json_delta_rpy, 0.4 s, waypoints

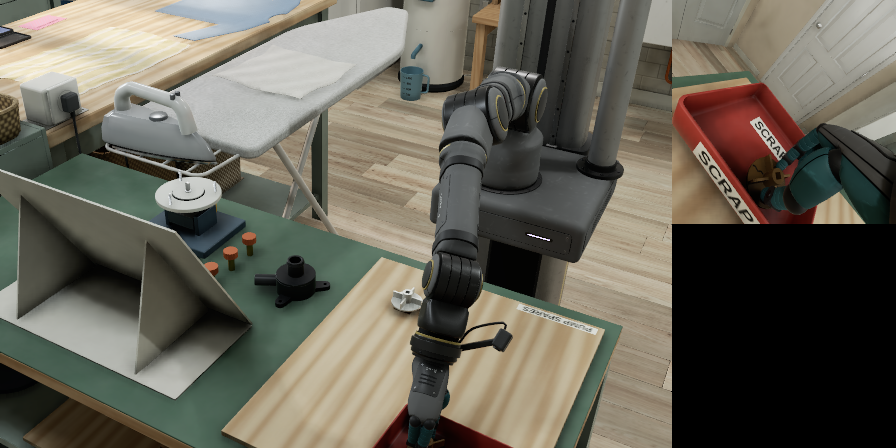R 705 122 31, 0 0 -100, 100 9 0, 15, tips 13 18 105, 12 55 106, 6 37 57. Base. Camera 1378 355 811, -74 -41 -53, -48 87 1

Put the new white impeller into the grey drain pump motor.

{"arm": {"position": {"x": -0.3, "y": -0.2, "z": 9.0}, "grip": 0.20, "thumb": {"thumb_x": 0.0, "thumb_y": 0.7, "thumb_z": 0.0}, "index": {"index_x": 0.0, "index_y": 4.0, "index_z": -0.3}, "middle": {"middle_x": 0.0, "middle_y": -0.3, "middle_z": 4.7}}, "base": {"forward": 0.0, "left": 0.2, "turn_left": 0.0}}
